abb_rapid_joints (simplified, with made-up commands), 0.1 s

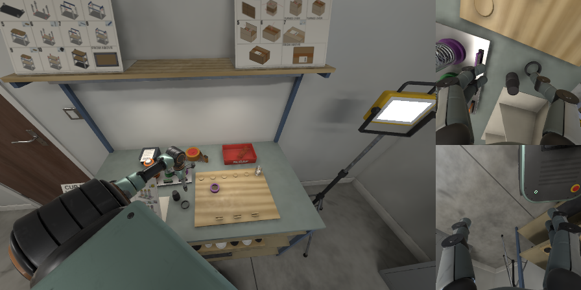R joints -25 3 45 1 -12 -87, 74 -278 641, 14 -4 -99, 5 100 -4, 126, tips 0 -75 146, 12 74 147, -12 74 147. L joints -7 44 92 44 -84 59, 385 477 962, 0 0 -100, -53 -85 0, 74, tips 0 46 145, 12 -45 147, -12 -45 147. Torso joints 933. Base. Head 35 43. Camera 119 49 1699, 60 42 -69, 57 -82 0
T_ROB_R: MoveAbsJ [-25.1,3.1,45.1,1.0,-11.9,-87.0], v10, fine, tool0;
T_ROB_R: g_MoveTo 126.1;
T_ROB_R: Set_thumb [0.0,-74.9,145.6];
T_ROB_R: Set_index [11.5,73.7,146.7];
T_ROB_R: Set_middle [-11.5,73.7,146.7];
T_ROB_L: MoveAbsJ [-7.1,44.4,91.6,44.3,-83.9,59.1], v10, fine, tool0;
T_ROB_L: g_MoveTo 74.2;
T_ROB_L: Set_thumb [0.0,46.4,145.4];
T_ROB_L: Set_index [11.5,-45.0,146.6];
T_ROB_L: Set_middle [-11.5,-44.9,146.8];
Set_torso [932.8];
Set_base [0.0,0.0,0.0];
Set_head [35.1,43.3];

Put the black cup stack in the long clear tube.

T_ROB_R: MoveAbsJ [-25.1,3.1,45.1,1.0,-11.9,-86.9], v10, fine, tool0;
T_ROB_R: Set_index [11.5,73.6,146.8];
T_ROB_L: MoveAbsJ [-8.3,45.4,92.1,45.3,-83.1,61.5], v50, fine, tool0;
T_ROB_L: g_MoveTo 55.7;
T_ROB_L: Set_thumb [0.0,34.4,145.4];
T_ROB_L: Set_index [11.5,-33.0,146.6];
T_ROB_L: Set_middle [-11.5,-32.9,146.8];
Set_base [-0.1,0.0,0.0];
Set_head [35.0,43.3];
